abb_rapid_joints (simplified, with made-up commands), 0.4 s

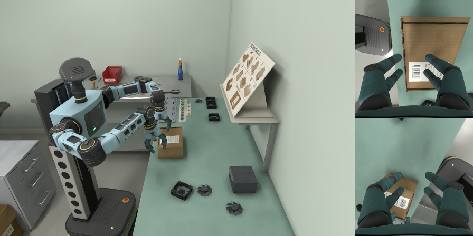R joints 96 35 -82 99 -90 91 38, 501 -88 950, 18 10 -98, -87 -44 -21, 43, tips 18 -30 131, 19 30 131, -19 30 131, -19 -30 131. L joints 95 39 -84 103 -87 97 76, 469 131 923, 6 1 -100, 98 21 6, 46, tips 19 30 131, 19 -32 131, -19 -32 131, -19 30 131. Torso joints 587. Base. Camera 823 -1064 1698, -18 85 -49, 98 20 -3
T_ROB_R: MoveAbsJ [96.5,34.9,-81.8,99.5,-90.1,91.0,37.8], v10, fine, tool0;
T_ROB_R: g_MoveTo 43.3;
T_ROB_R: Set_thumb [18.2,-29.7,131.3];
T_ROB_R: Set_index [18.6,29.8,130.7];
T_ROB_R: Set_middle [-18.6,29.9,130.9];
T_ROB_R: Set_ring [-18.6,-29.9,131.2];
T_ROB_L: MoveAbsJ [95.4,39.5,-84.4,103.4,-87.1,96.9,76.0], v10, fine, tool0;
T_ROB_L: g_MoveTo 45.6;
T_ROB_L: Set_thumb [18.7,30.0,131.3];
T_ROB_L: Set_index [18.6,-31.8,131.3];
T_ROB_L: Set_middle [-18.6,-32.2,131.2];
T_ROB_L: Set_ring [-18.6,29.7,131.3];
Set_torso [587.1];
Set_base [0.0,0.0,0.0];

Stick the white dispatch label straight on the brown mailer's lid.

T_ROB_R: MoveAbsJ [96.4,34.9,-81.9,99.4,-90.1,90.9,37.8], v10, fine, tool0;
T_ROB_R: g_MoveTo 43.9;
T_ROB_R: Set_thumb [18.2,-29.8,131.2];
T_ROB_R: Set_index [18.6,29.8,130.5];
T_ROB_R: Set_middle [-18.6,30.2,130.8];
T_ROB_R: Set_ring [-18.6,-30.1,131.2];
T_ROB_L: MoveAbsJ [97.2,61.7,-80.7,114.7,-83.2,101.5,65.6], v300, fine, tool0;
T_ROB_L: g_MoveTo 44.5;
T_ROB_L: Set_thumb [18.7,30.2,131.3];
T_ROB_L: Set_index [18.6,-30.5,131.7];
T_ROB_L: Set_middle [-18.6,-30.1,131.0];
T_ROB_L: Set_ring [-18.6,30.0,131.2];
